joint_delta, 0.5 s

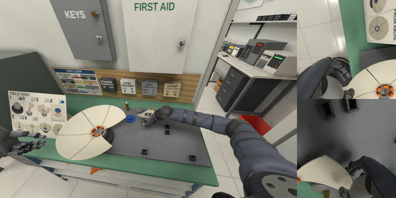R joints 54 49 -70 104 -122 48 49, 602 -148 934, 89 33 -30, -40 28 -87, 23, tips 15 28 124, 23 66 125, 6 66 125, -10 41 66, -22 39 60. L joints 62 70 -53 87 -77 95 -69, 507 364 1050, 4 -86 -50, 9 -50 86, 26, tips 15 -26 125, 23 -68 126, 7 -67 125, -10 -40 66, -21 -39 60. Torso joints 744. Base. Camera 133 -26 1469, 76 -24 -61, -30 -95 0

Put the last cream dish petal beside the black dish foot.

R500501500491508495488487t500507500i500495500m500495500r500500499l501500498 L500500500500500500500501i499501500m500500500r500500500l501500499
